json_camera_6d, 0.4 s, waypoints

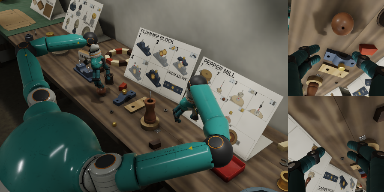R 179 90 1276, -8 56 83, -98 13 -17, 44, tips 0 -31 146, 12 30 147, -12 30 147. L -205 -75 1542, 23 85 48, 41 -53 74, 63, tips 0 41 146, 12 -40 147, -12 -39 146. Base. Camera 930, -1 -82 -58
{"right": {"position": [0.179, 0.090, 1.276], "rotation": [0.201, 0.819, -0.537, -0.977, 0.126, -0.174], "gripper": 0.044, "thumb": [0.000, -0.031, 0.146], "index": [0.012, 0.030, 0.147], "middle": [-0.012, 0.030, 0.147]}, "left": {"position": [-0.205, -0.075, 1.542], "rotation": [-0.883, -0.024, 0.468, 0.408, -0.529, 0.744], "gripper": 0.063, "thumb": [0.000, 0.041, 0.146], "index": [0.012, -0.040, 0.147], "middle": [-0.012, -0.039, 0.146]}, "base": [0.000, 0.000, 0.000]}

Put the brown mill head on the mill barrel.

{"right": {"position": [0.179, 0.090, 1.276], "rotation": [0.201, 0.819, -0.538, -0.977, 0.126, -0.174], "gripper": 0.044, "thumb": [0.000, -0.031, 0.146], "index": [0.012, 0.030, 0.147], "middle": [-0.012, 0.030, 0.147]}, "left": {"position": [-0.231, -0.077, 1.571], "rotation": [-0.896, 0.000, 0.443, 0.375, -0.534, 0.758], "gripper": 0.064, "thumb": [0.000, 0.040, 0.146], "index": [0.012, -0.039, 0.147], "middle": [-0.012, -0.040, 0.147]}, "base": [0.000, 0.000, 0.000]}
